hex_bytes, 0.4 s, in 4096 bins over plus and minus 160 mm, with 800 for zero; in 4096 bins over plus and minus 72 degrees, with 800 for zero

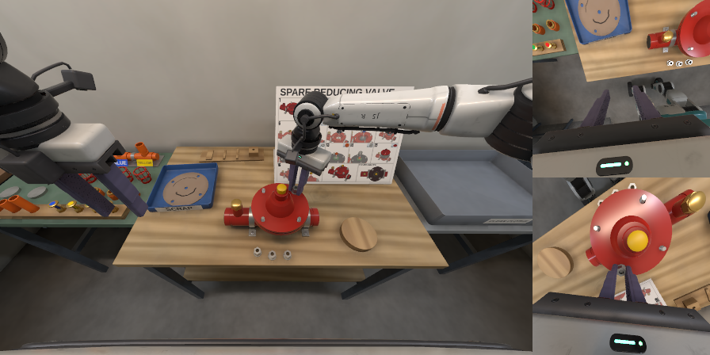R 93 439 349, 0 100 0, -79 0 61, 18. L -270 286 180, 0 100 0, 100 0 0, 55. Base. Head 0 48. Camera 564, 0 74 67, 100 0 0

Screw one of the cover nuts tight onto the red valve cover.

8008008008008007FABDB800800800800800800926800800800800800
